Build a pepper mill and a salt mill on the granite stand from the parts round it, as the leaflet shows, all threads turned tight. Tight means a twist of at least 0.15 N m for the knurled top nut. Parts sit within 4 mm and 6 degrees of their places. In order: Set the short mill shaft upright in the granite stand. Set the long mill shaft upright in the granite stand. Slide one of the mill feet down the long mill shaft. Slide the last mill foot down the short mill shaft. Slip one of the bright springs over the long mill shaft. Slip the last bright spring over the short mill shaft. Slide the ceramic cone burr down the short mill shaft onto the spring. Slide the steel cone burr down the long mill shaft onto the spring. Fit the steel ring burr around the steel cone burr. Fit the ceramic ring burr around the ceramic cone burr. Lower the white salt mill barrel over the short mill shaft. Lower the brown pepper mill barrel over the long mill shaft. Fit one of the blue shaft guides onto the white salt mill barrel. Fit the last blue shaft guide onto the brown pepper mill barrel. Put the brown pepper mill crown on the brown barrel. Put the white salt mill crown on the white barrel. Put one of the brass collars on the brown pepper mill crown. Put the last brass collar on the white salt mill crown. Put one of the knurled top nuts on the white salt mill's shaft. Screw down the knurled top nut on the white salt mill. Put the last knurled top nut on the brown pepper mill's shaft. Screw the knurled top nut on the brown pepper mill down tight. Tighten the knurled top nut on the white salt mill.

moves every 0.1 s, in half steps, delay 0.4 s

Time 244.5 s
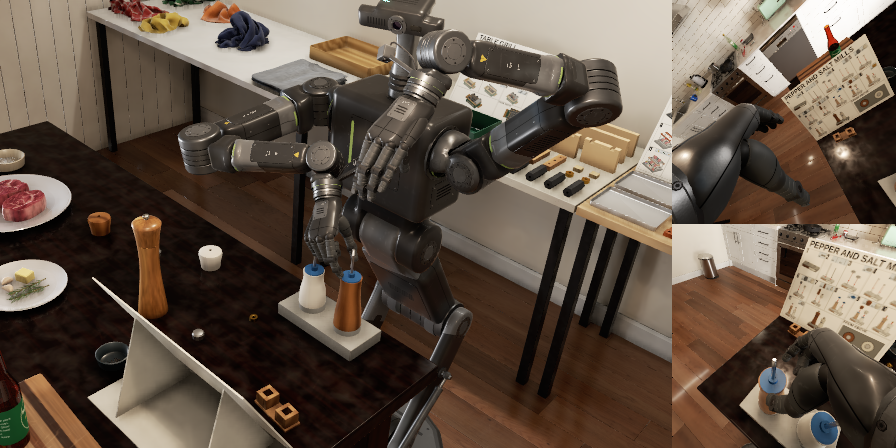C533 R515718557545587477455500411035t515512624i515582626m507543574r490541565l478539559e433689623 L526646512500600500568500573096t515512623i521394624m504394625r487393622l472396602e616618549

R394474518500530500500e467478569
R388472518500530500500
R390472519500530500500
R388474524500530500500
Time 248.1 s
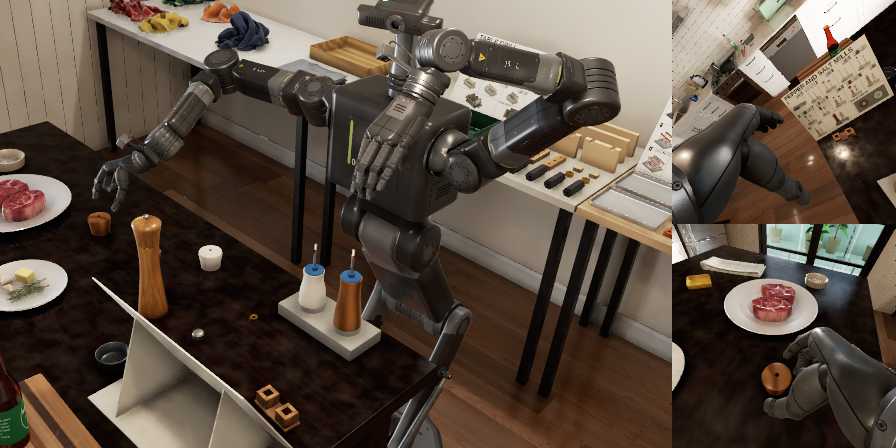C533 R368747650467586462425500566043t515507624i515586626m507543574r490540566l479539560e435682719 L525646513500600500568500573096t515512623i521394624m504394625r487393622l472396602e616618549

hold
R501498497
hold
hold
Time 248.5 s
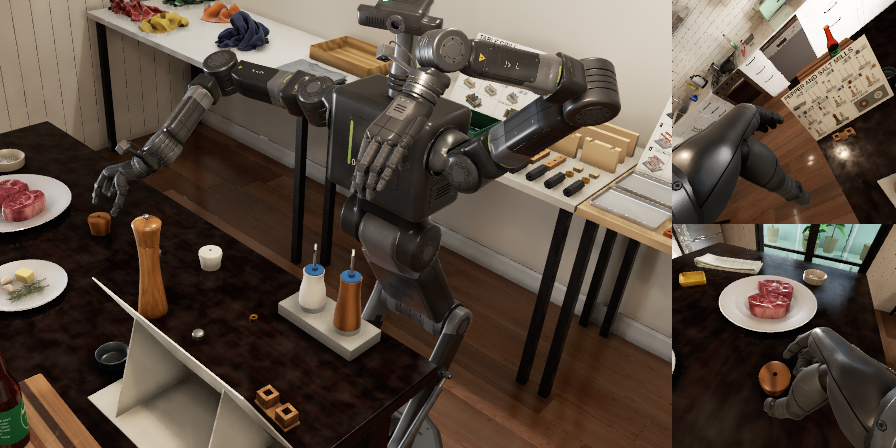C533 R368749651466586462425500566043t515507624i515586626m507543574r490540566l479539560e435682719 L525646513500600500568500573096t515512623i521394624m504394625r487393622l472396602e616618549

R501498496
R502498495
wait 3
R495502498
R487508500
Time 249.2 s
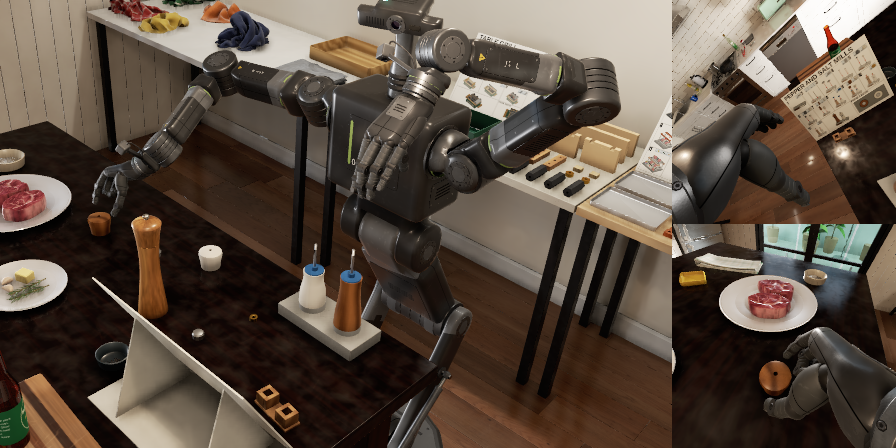C533 R368749650466586462425500566043t515507624i515586626m507543574r490540566l479539560e435683718 L525646513500600500568500573096t515512623i521394624m504394625r487393622l472396602e616618549

R479518501
R477526502502502499500
R485530499
R494530500e492504490
R500526500e495502493
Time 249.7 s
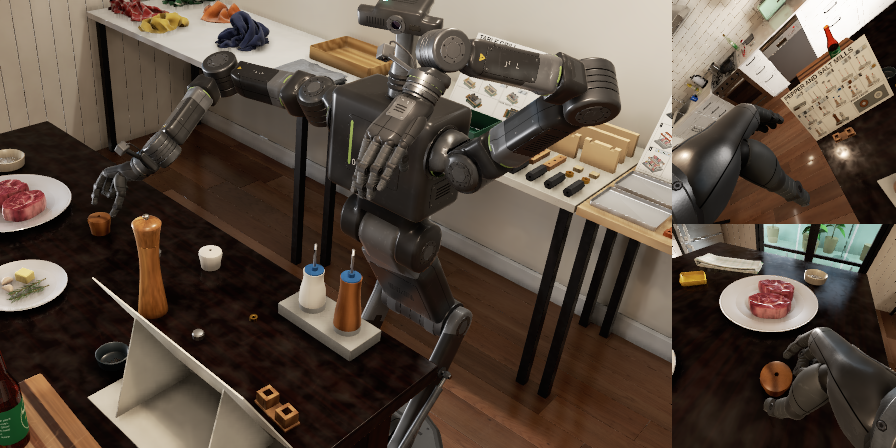C533 R367750650467586462425500566043t515507624i515586626m507543574r490540566l479539560e434683718 L525646513500600500568500573096t515512623i521394624m504394625r487393622l472396602e616618549

R500518500e496500495
hold
R501502497
hold
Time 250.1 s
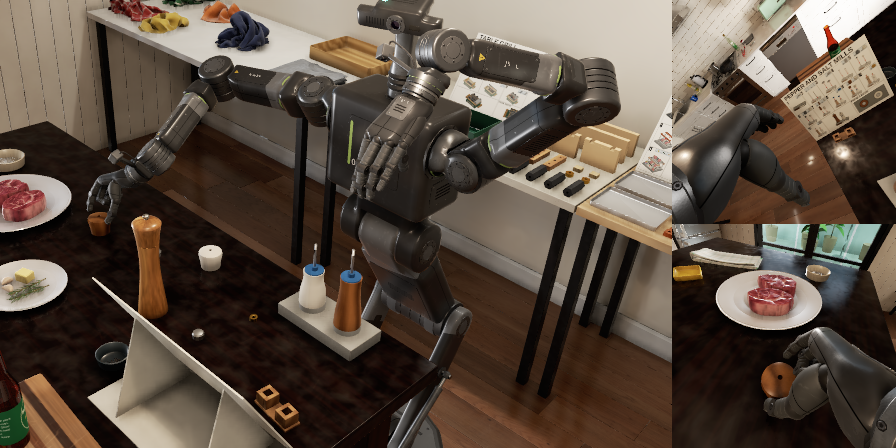C533 R363756650467587463426500567043t515507624i515586626m507543574r490540566l479539560e433685715 L525646513500600500568500573096t515512623i521394624m504394625r487393622l472396602e616618549

R501498497
hold
Rt500505500i500496500
hold
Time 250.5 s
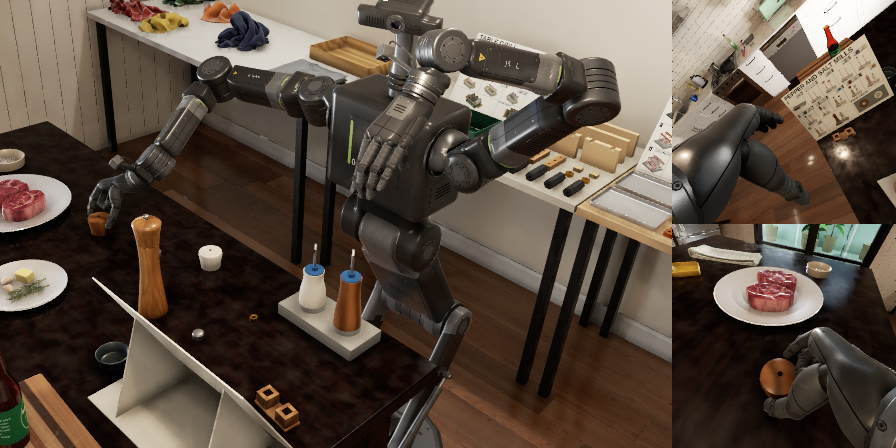C533 R363759651466587463426500567043t515507624i515586626m507543574r490540566l479539560e432685714 L525646513500600500568500573096t515512623i521394624m504394625r487393622l472396602e616618549

Ri500495500
Rt500504500i500495500
Ri500495500
Rt500499500i500499500
Rt501509499i501490499m500500499r500500499l500500499
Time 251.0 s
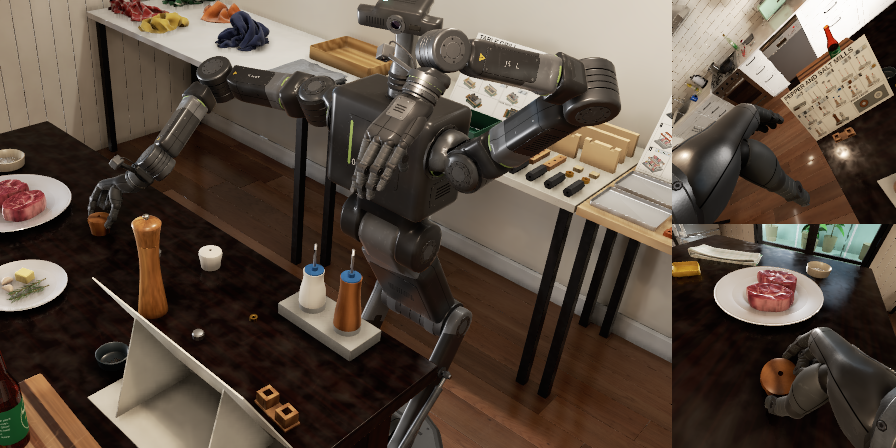C533 R363759651466587463426500567037t515511624i515582626m507543574r490540566l479539560e432685714 L525646513500600500568500573096t515512623i521394624m504394625r487393622l472396602e616618549

Rt501519498i502481497m500500497r500500497l500500497
Rt502526496i503475495
Ri502476495m500500497r500500497l501501497
R501492497t502528495i502473494m500500497r500500497
R501484497m500500497l501501498
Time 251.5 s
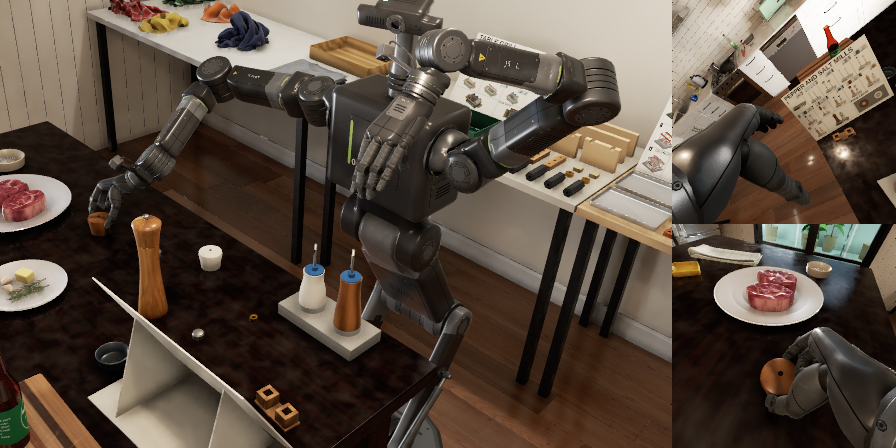C533 R363759651466587463426500567034t515512624i515579625m507544574r490540565l479539559e432685714 L525646513500600500568500573096t515512623i521394624m504394625r487393622l472396602e616618549

R506472494500496500500t502527494m500500497r500501497l500500498
R514464485500492500500m500500497l500500498
R523452469500488500500
R532442453500482500500m500500497r500501497l500501498
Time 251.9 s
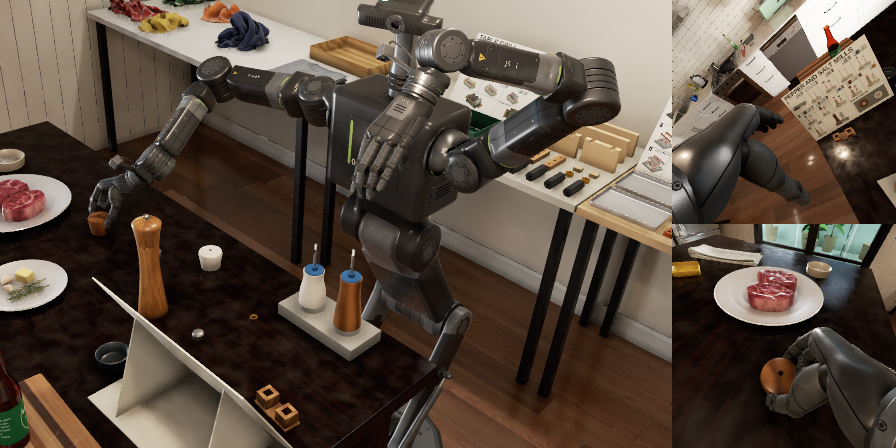C533 R363758650467587463426500567032t515514625i515578625m507544569r490540561l479540555e432685714 L525646513500600500568500573096t515512623i521394624m504394625r487393622l472396602e616618549

R543430441500476500500
R547426435500472500500
R550422430500470500500m500501498r500501499l500501499
R550422430500470500500
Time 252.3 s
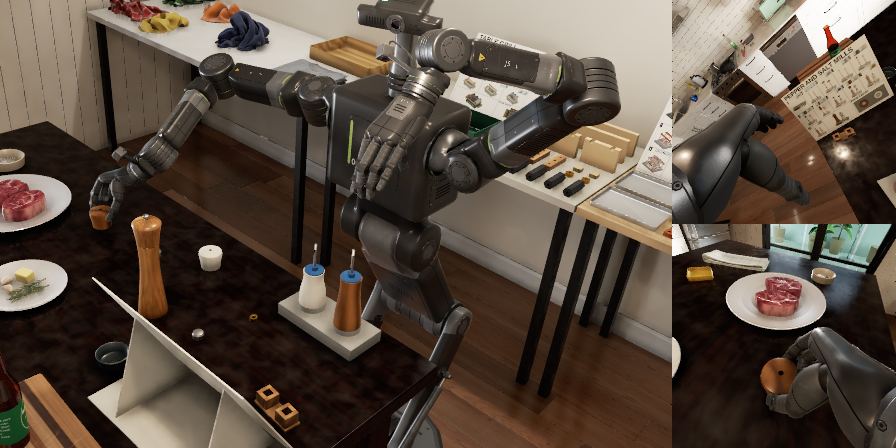C533 R367749645470587460421500561032t515514624i515579625m507544566r490541558l478541553e433683716 L525646513500600500568500573096t515512623i521394624m504394625r487393622l472396602e616618549

R549420428500470500500
R549420428500470500500
R549422428499470498500
R550424430499470498500
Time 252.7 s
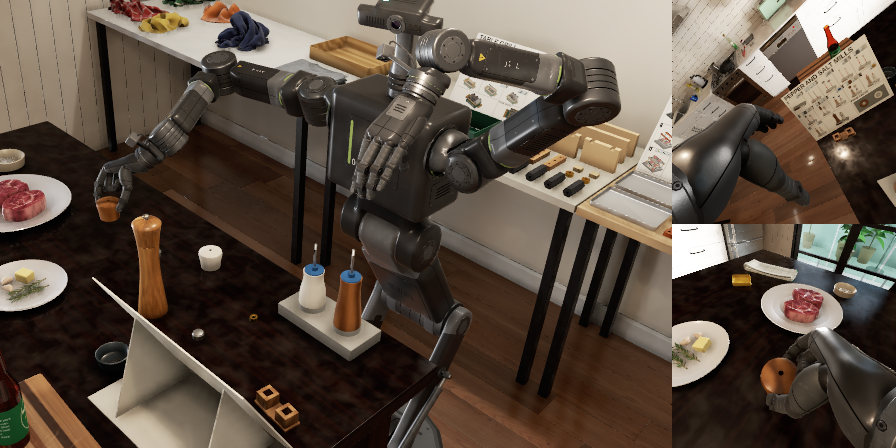C533 R376736633477587456411500546032t515514624i514579625m507544563r490542556l478542551e433682717 L525646513500600500568500573096t515512623i521394624m504394625r487393622l472396602e616618549

R550424432500472500500
R554424430500470500500e477490464
R558428429500470500500
R564430429500468500500
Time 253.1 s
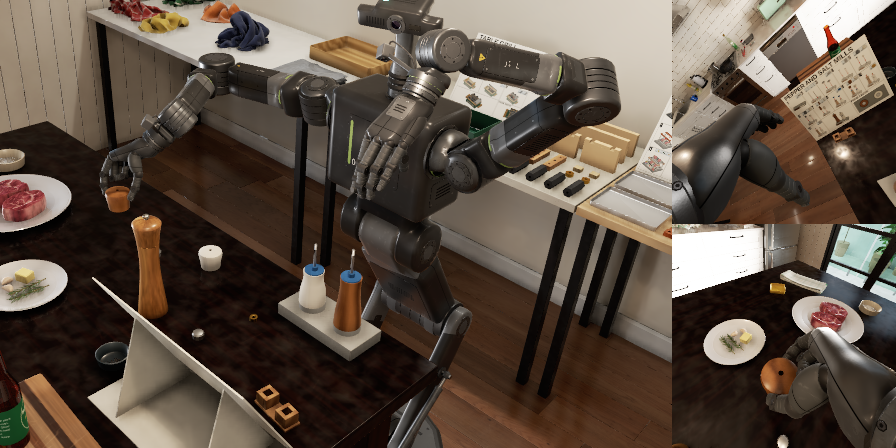C533 R388718617488587452403500524032t515514624i514579625m507545563r490542556l478542551e430681712 L525646513500600500568500573096t515512623i521394624m504394625r487393622l472396602e616618549

R570438433500468500500
R578442437498468501500
R585450439498468501500
R590458441499468498500
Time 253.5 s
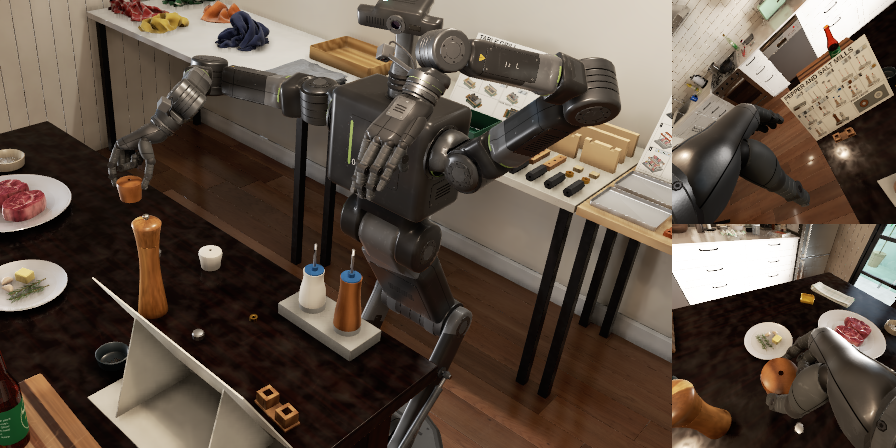C533 R398706605497587451400500506032t515514624i514579625m507545563r490542556l478542551e427680706 L525646513500600500568500573096t515512623i521394624m504394625r487393622l472396602e616618549

R595466446499466498500e483484445
R599474451500468500500e488482447
R604480453500468500500t501527495e488482443
R606488457500468500500
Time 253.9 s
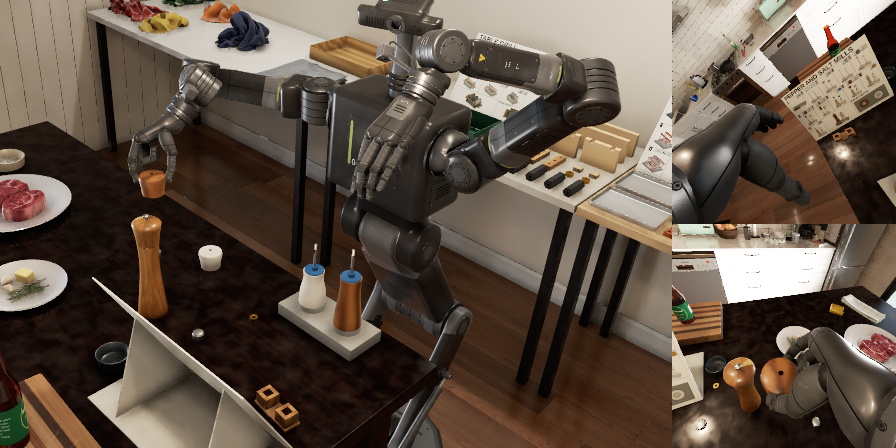C533 R414695592508587451401500484032t515514624i514579625m507545563r490542556l478542551e422678695 L525646513500600500568500573096t515512623i521394624m504394625r487393622l472396602e616618549

R607492461499468498500
R608496464499470498500
R608496464500470500500
R608498464500470500500
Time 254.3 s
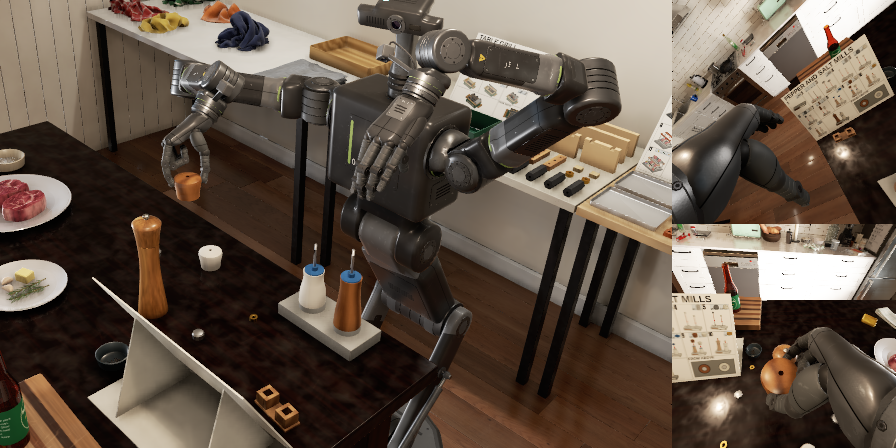C533 R438690581520587455409500460033t514514624i514579625m507545563r490542556l478542551e419675680 L525646513500600500568500573096t515512623i521394624m504394625r487393622l472396602e616618549

R606498465499472498500e505486422
R611498466499470498500
R606498465500470500500
R608498464500470500500
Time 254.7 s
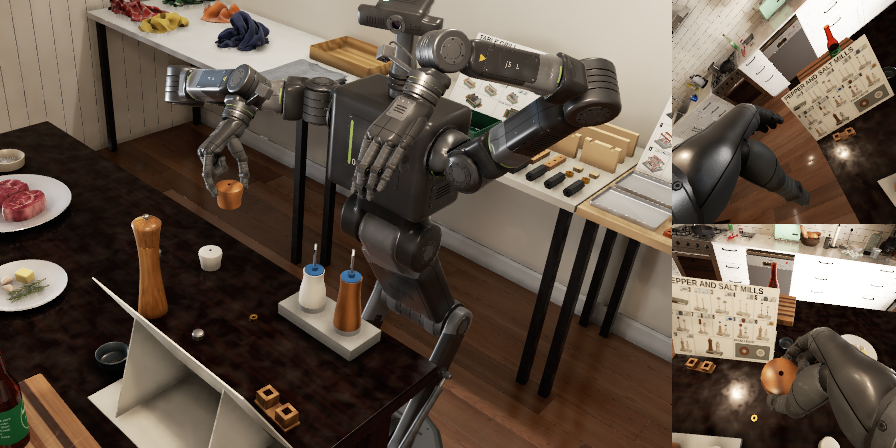C533 R460690574529587460419500441033t514514624i515578625m507545563r490542556l478542551e418673665 L525646513500600500568500573096t515512623i521394624m504394625r487393622l472396602e616618549

R605498466500472500500
R603498468499472498500
R590498473497476499500
R569500480497478499500e525494449
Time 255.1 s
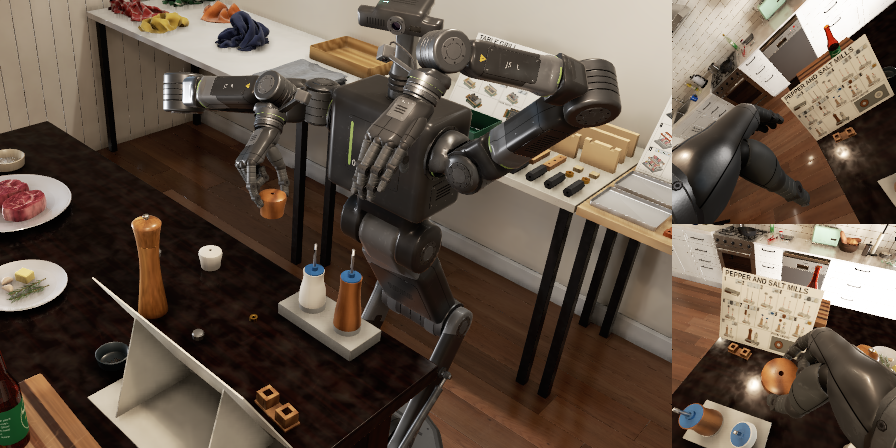C533 R482690566537587467433500426033t514514624i515578625m507545563r490542556l478542551e421671647 L526646512500600500568500573096t515512623i521394624m504394625r487393622l472396602e616618549

R552512486500480500500
R544528491500482500500
R533538497499488498500
R519530500
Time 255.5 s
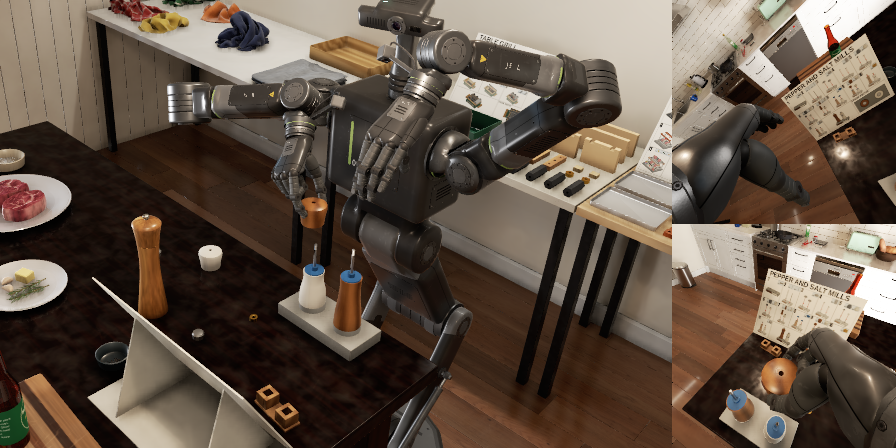C533 R500690561542587473445500416033t514514624i515578625m507545563r490542556l478542551e426670635 L526646512500600500568500573096t515512623i521394624m504394625r487393622l472396602e616618549

R507518502
hold
hold
hold
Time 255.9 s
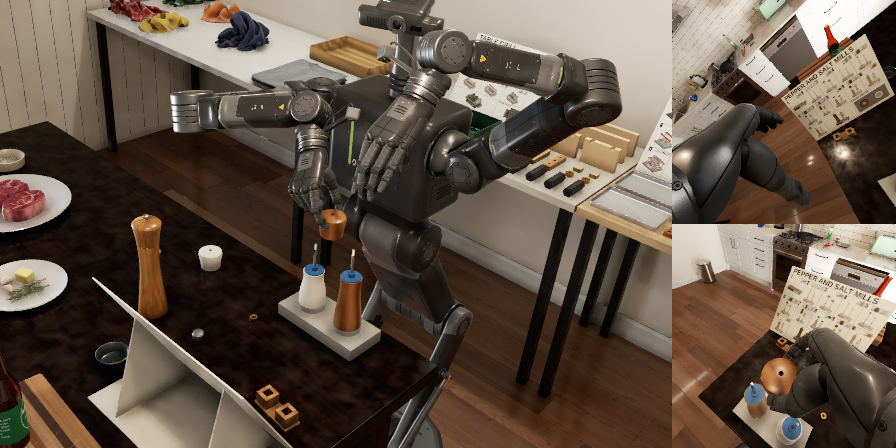C533 R509696559545587478455501411033t514514624i515578625m507545563r490542556l478542551e429673628 L526646512500600500568500573096t515512623i521394624m504394625r487393622l472396602e616618549

R499498503
hold
R498500505
R496500508
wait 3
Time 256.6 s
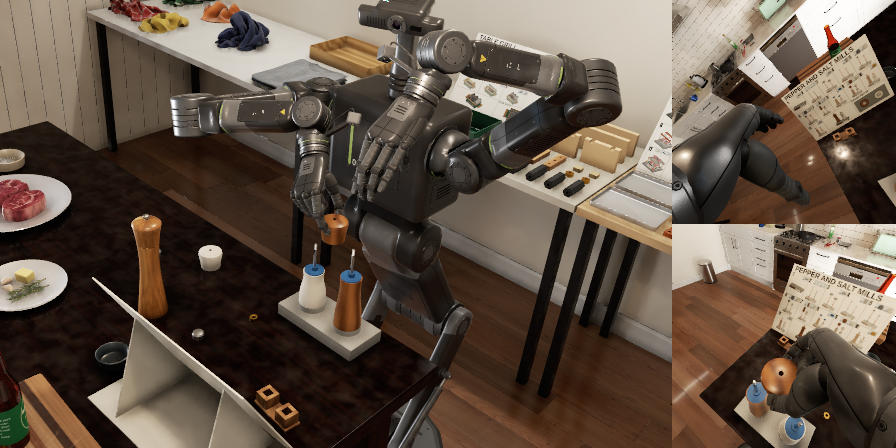C533 R509697559545586478454501411033t514514624i515578625m507545563r490542556l478542551e429674628 L526646512500600500568500573096t515512623i521394624m504394625r487393622l472396602e616618549

hold
R506498500
R515498495
R526498491
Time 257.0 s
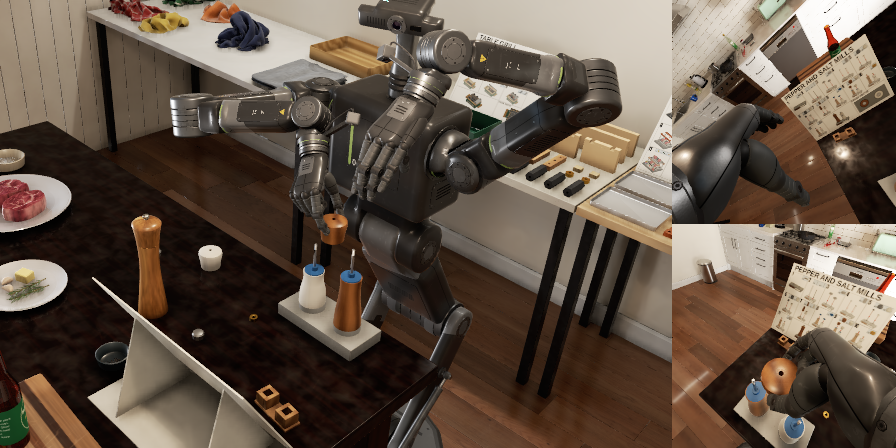C533 R508697560545586478454501411033t514514624i515578625m507545563r490542556l478542551e429674628 L526646512500600500568500573096t515512623i521394624m504394625r487393622l472396602e616618549

R535500486
R541500484
R541502484
R526510489
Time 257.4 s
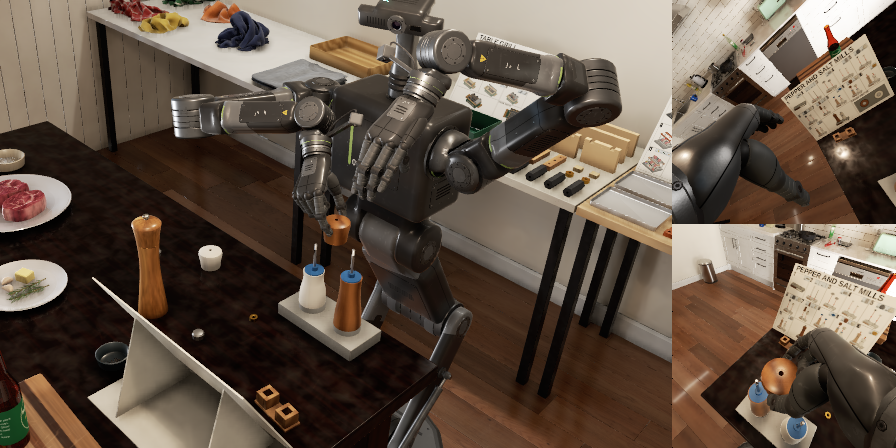C533 R511698559545586478455501411033t514514624i515578625m507545563r490542556l478542551e430674626 L526646512500600500568500573096t515512623i521394624m504394625r487393622l472396602e616618549

R511518496
R501522502
R499520504
R499516504
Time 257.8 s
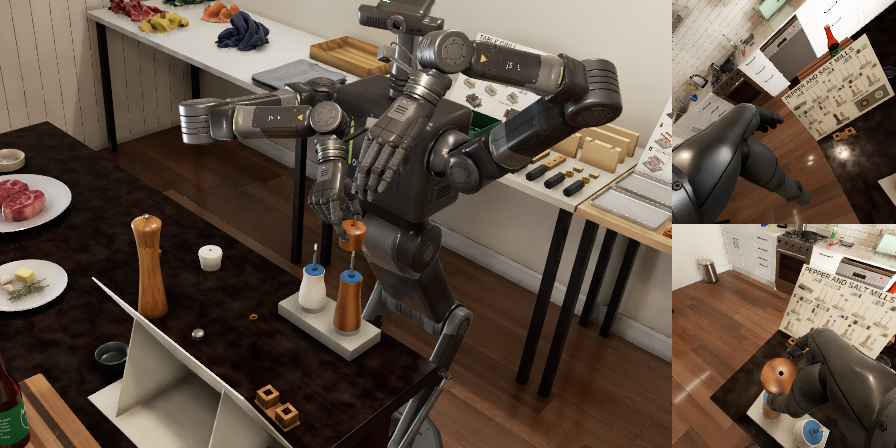C533 R519698555545587478455501411033t514514624i515578625m507545563r490542556l478542551e436673618 L526646512500600500568500573096t515512623i521394624m504394625r487393622l472396602e616618549

R501512502e500500500
Re498500501
R499502503
Rt503527494
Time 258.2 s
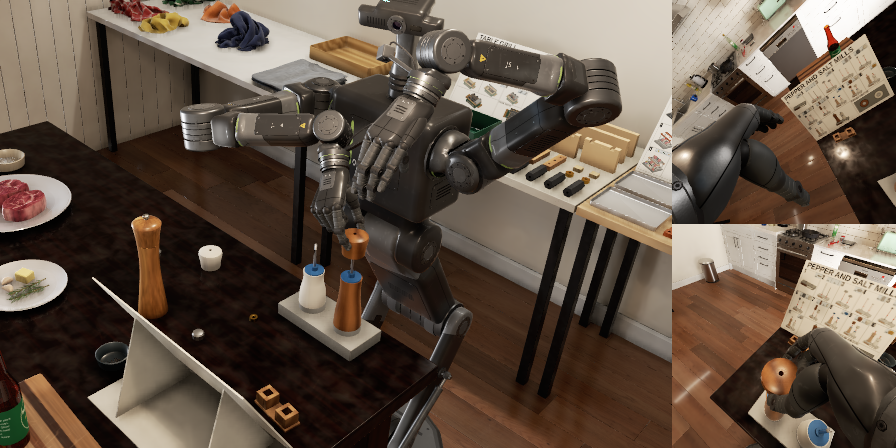C533 R519703555545586477454501411033t514514624i515578625m507545563r490542556l478542551e437677617 L525646512500600500568500573096t515512623i521394624m504394625r487393622l472396602e616618549

hold
hold
R499504503
R499514503
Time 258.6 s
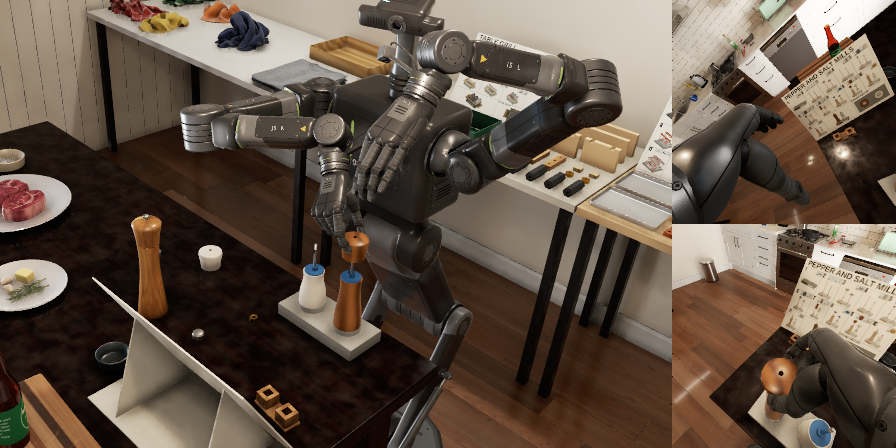C533 R519704555545586478455501411033t514514624i515579625m507545563r490542556l478542551e436677617 L526646512500600500568500573096t515512623i521394624m504394625r487393622l472396602e616618549

R499528503
R499540503
R499544503
R499540503
R499530503
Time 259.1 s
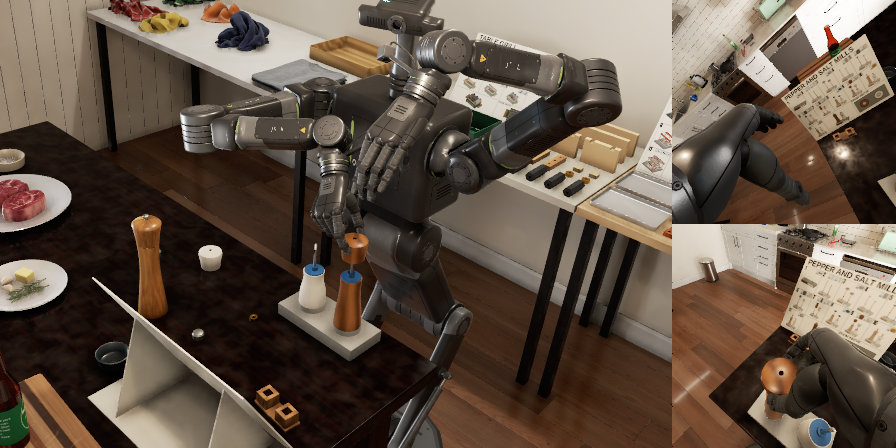C533 R519706555545586478454501411032t514514624i514579625m507545563r490542556l478542551e436678617 L526646512500600500568500573096t515512623i521394624m504394625r487393622l472396602e616618549

R499518503
R499508503
hold
hold
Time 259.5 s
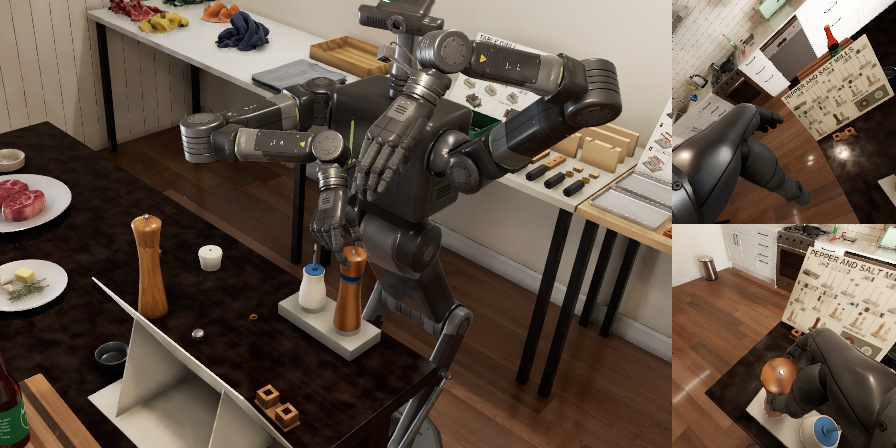C533 R519715555545586478454501411032t514514624i514579625m507545563r490542556l478542551e436685618 L526646512500600500568500573096t515512623i521394624m504394625r487393622l472396602e616618549

Rt501514498i501486498
Rt499500500i500499500
Rt500499500i500501500
Rt500499500i500502500
Rt500499500i500502500
